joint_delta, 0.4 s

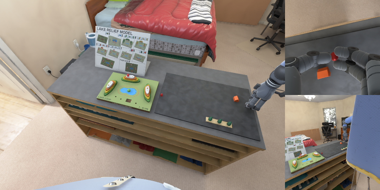R joints 104 62 -124 98 -67 3 -33, 718 -537 38, 1 1 -100, -93 37 -1, 4, tips 0 -14 158, 15 13 160, -15 12 160. Torso joints 768. Base. Camera 131 5 717, 61 13 -78, 20 -98 -1

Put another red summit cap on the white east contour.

R534468525557455514580496t500502499i500499500m500498499 B500500500
